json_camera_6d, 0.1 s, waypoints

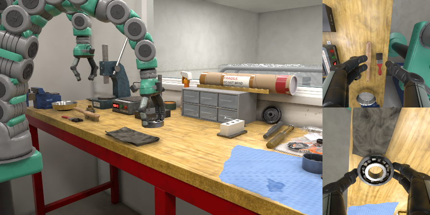R -29 45 949, 10 99 13, 49 -16 86, 72, tips 0 -47 145, 12 43 146, -12 42 146. L -347 -138 1226, 1 98 18, -75 12 -65, 40, tips 0 29 146, 12 -28 147, -12 -28 147. Camera 1198, -1 -98 -18
{"right": {"position": [-0.029, 0.045, 0.949], "rotation": [-0.866, 0.020, 0.500, 0.491, -0.161, 0.856], "gripper": 0.072, "thumb": [0.000, -0.047, 0.145], "index": [0.012, 0.043, 0.146], "middle": [-0.012, 0.042, 0.146]}, "left": {"position": [-0.347, -0.138, 1.226], "rotation": [0.666, 0.129, -0.734, -0.746, 0.125, -0.655], "gripper": 0.040, "thumb": [0.000, 0.029, 0.146], "index": [0.012, -0.028, 0.147], "middle": [-0.012, -0.028, 0.147]}}

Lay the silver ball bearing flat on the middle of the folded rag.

{"right": {"position": [-0.102, 0.048, 0.998], "rotation": [-0.871, 0.012, 0.491, 0.482, -0.164, 0.861], "gripper": 0.057, "thumb": [0.000, -0.018, 0.140], "index": [0.012, 0.019, 0.142], "middle": [-0.012, 0.019, 0.143]}, "left": {"position": [-0.347, -0.138, 1.225], "rotation": [0.666, 0.122, -0.736, -0.746, 0.138, -0.652], "gripper": 0.041, "thumb": [0.000, 0.029, 0.146], "index": [0.012, -0.028, 0.146], "middle": [-0.012, -0.029, 0.147]}}
